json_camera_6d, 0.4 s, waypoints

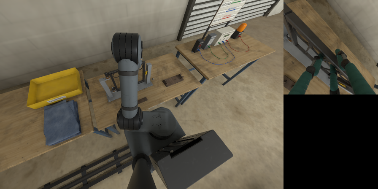R -123 -225 822, -29 -12 95, -32 -93 -21, 41. Base. Camera 929, 0 -49 -87
{"arm": {"position": [-0.123, -0.225, 0.822], "rotation": [-0.904, 0.361, -0.230, -0.315, -0.925, -0.211], "gripper": 0.041}, "base": [0.000, 0.000, 0.000]}

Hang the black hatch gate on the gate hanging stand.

{"arm": {"position": [-0.122, -0.216, 0.833], "rotation": [-0.906, 0.356, -0.230, -0.307, -0.925, -0.223], "gripper": 0.037}, "base": [0.000, 0.000, 0.000]}
